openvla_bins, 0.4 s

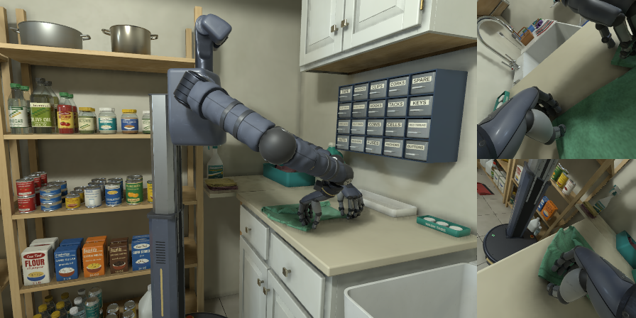R 255 232 981, -1 99 14, -64 -11 76, 25, tips 15 27 124, 21 67 125, 4 67 125, -13 67 121, -28 70 110. L 435 224 1103, -1 99 14, -31 -13 94, 25, tips 15 -27 124, 21 -66 125, 4 -67 125, -13 -67 122, -27 -69 109. Base. Camera 1286, 1 -99 -13

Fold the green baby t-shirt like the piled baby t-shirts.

128 130 128 128 128 128 65 128 128 128 128 128 128 128 128 128 128 128 128 128 128 128 128 128 128 128 128 128 61 128 128 128 128 128 128 128 128 128 128 128 128 128 128 128 128 128 128
